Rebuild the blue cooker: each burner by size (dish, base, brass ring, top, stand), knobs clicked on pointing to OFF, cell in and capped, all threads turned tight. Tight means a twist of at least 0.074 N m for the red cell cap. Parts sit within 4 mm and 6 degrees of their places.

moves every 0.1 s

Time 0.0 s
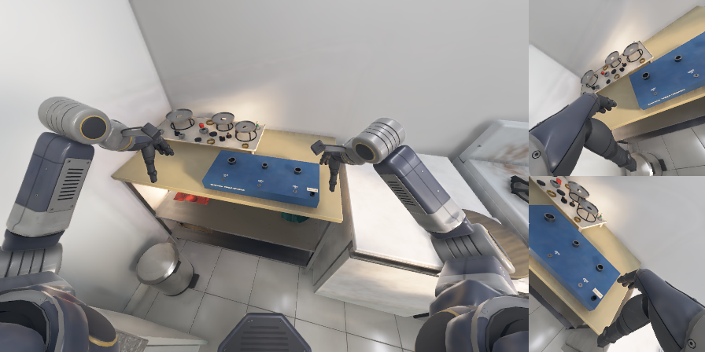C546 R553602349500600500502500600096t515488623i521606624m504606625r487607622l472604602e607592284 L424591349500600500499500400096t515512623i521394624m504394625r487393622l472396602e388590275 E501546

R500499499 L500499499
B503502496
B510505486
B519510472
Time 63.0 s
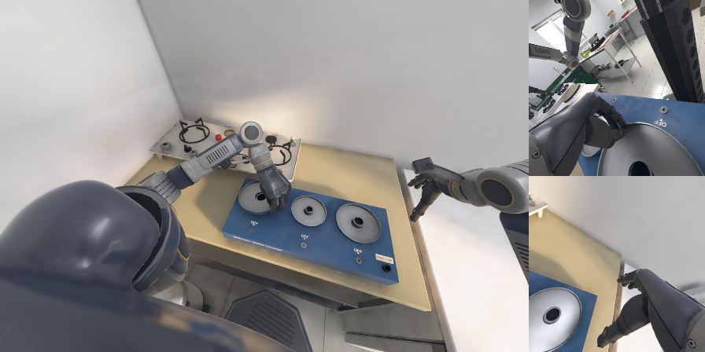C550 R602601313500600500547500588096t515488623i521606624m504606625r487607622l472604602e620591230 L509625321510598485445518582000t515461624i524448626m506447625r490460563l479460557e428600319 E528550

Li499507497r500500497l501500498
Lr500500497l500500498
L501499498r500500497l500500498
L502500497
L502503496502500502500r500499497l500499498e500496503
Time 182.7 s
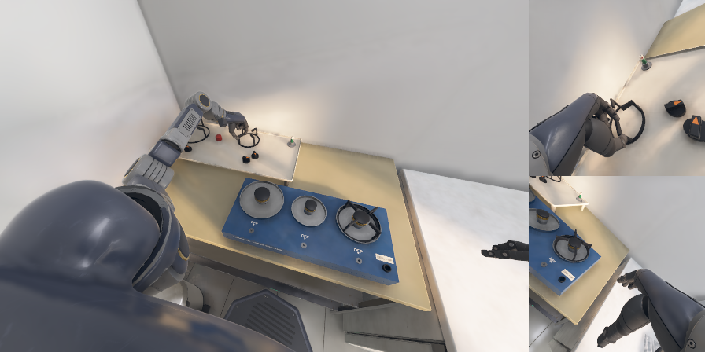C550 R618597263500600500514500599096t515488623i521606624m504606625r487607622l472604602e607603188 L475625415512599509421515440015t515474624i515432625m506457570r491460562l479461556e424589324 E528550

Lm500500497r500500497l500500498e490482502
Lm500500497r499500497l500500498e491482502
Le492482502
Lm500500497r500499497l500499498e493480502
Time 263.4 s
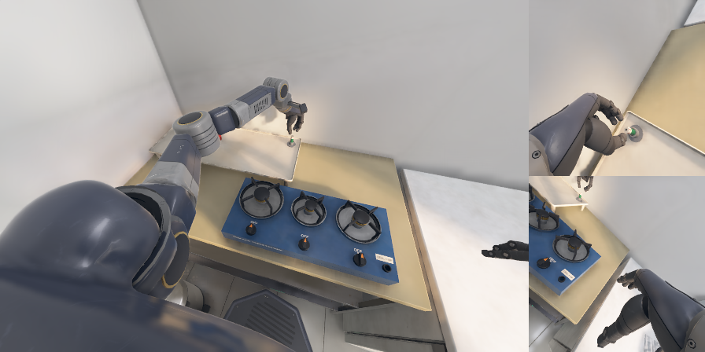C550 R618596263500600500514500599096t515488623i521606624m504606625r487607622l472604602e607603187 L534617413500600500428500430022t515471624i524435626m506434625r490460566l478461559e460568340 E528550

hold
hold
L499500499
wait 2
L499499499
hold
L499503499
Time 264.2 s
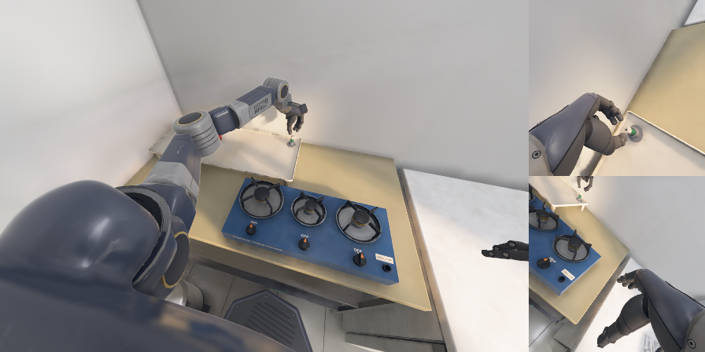C550 R618596263500600500514500599096t515488623i521606624m504606625r487607622l472604602e607603187 L534617413500600500428500431022t515471624i524435626m506434625r490460566l478461559e460568340 E528550

L500508498
L500513498
L499514498500500499500t500497501i500505500m500503501
L499511499t500496501i500506500m500504501
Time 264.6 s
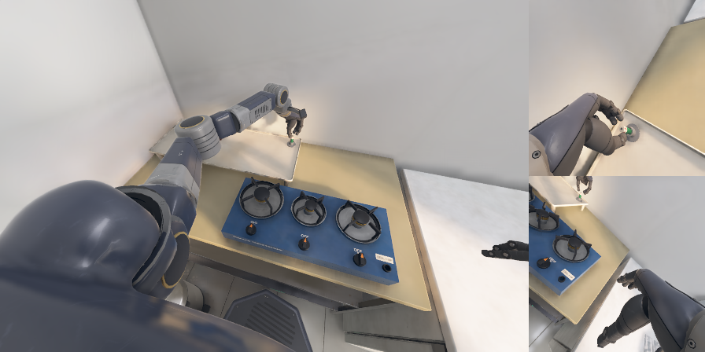C550 R618596263500600500514500599096t515488623i521606624m504606625r487607622l472604602e607603187 L534622413500600500428500431022t515471624i524435626m506434625r490460566l478461559e460571340 E528550

L499506499t500495500i500506500m500505500
L499503499t500494500i500506500m500506500
L499501499t500494500i500506500m500506500
Lt500495500i500506500m500506500
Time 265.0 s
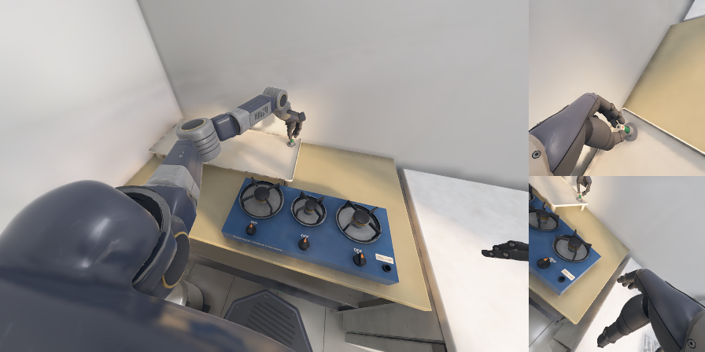C550 R618596263500600500514500599096t515488623i521606624m504606625r487607622l472604602e607603187 L534624413500600500428500431008t515465625i524443626m506441626r490460566l478461559e460572340 E528550

Lt500498499i500505499m500502499
Lt501492497i499503498m500503498
Lt501486495i498504498m499505497r500500497l501500497
L499498499t502483494i498505498m499507497
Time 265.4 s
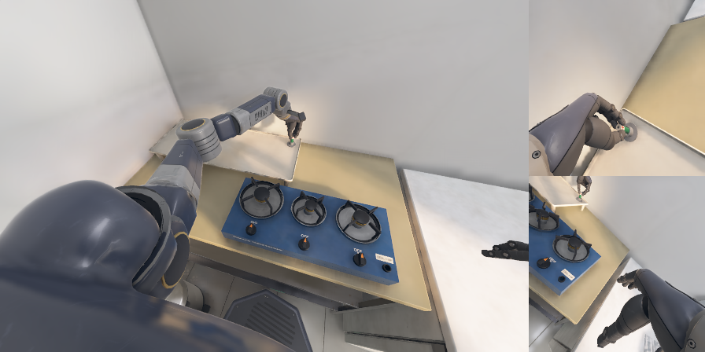C550 R618596263500600500514500599096t515488623i521606624m504606625r487607622l472604602e607603187 L534624413500600500428500431005t515464624i524445625m506443625r490460565l479461559e460572340 E528550

L499492499i498507498r500500497
L499483498i498508497r500500497l501500498
L501471493500501500500t501487496l500500498e497485502
L504463486500502500500r500500497l500500498e495480503
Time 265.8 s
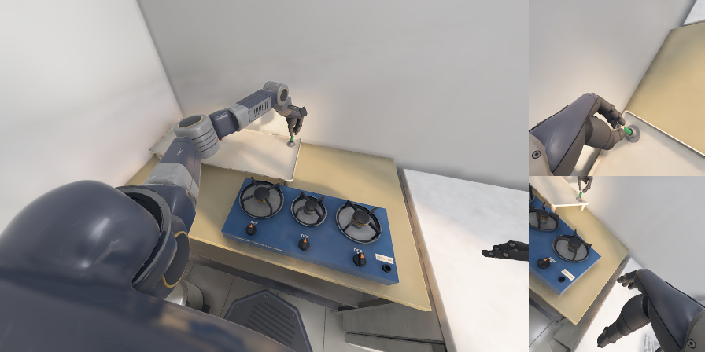C550 R618596263500600500514500599096t515488623i521606624m504606625r487607622l472604602e607603187 L534617412500600500428500431004t515463624i524445626m506443626r490460561l479461556e459569340 E528550

L509467473500504500500r500500497l500500498e491484502
L514477461500506500500e487489500
L517488453500507500500t502486495r500499497l500499498
L518495451499507500500
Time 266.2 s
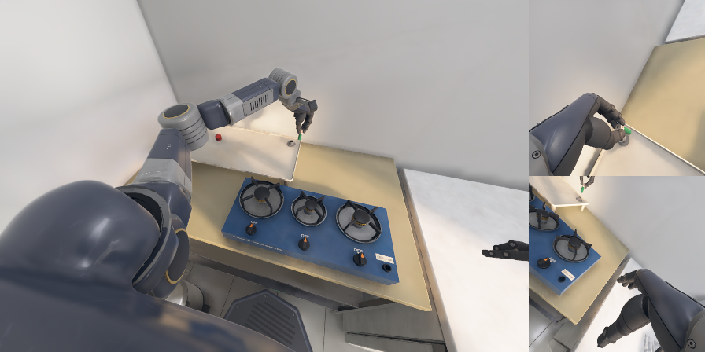C550 R618596263500600500514500599096t515488623i521606624m504606625r487607622l472604602e607603188 L541607397500600501422501437004t515463624i524445626m506443626r490460558l479460553e453563340 E528550

L518499451499507500500
L519500451500507500500t501486495m500507496r499499499l500499499
L519500450500507500500e501499500
L519499450499508500500e506495501
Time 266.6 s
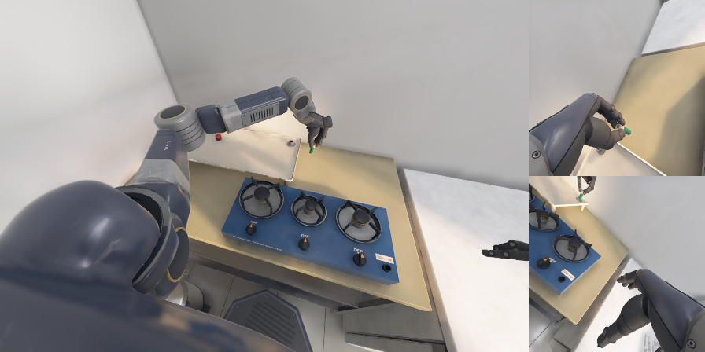C550 R618596263500600500514500599096t515488623i521606624m504606625r487607622l472604602e607603188 L549607375500600501416500446004t515463624i524445626m506443625r490459557l478459552e451564340 E528550

L518499451499508500500r500498499l500499499
L518499451499507500500
L519499450500507500500
L519500451500508500500e517498501
